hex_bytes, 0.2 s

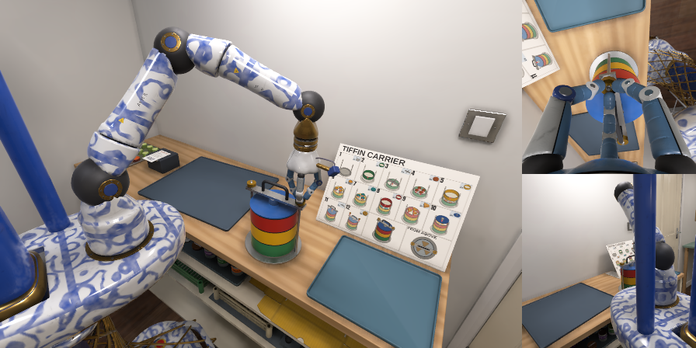R 113 420 611, 1 100 0, -97 1 -24, 10, tips 0 -15 146, 12 7 146, -9 6 145. Base. Camera 648, 0 50 87, 100 0 0

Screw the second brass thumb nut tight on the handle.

8087FC7E88028047F7E198008008007F68127FC800800800800800800
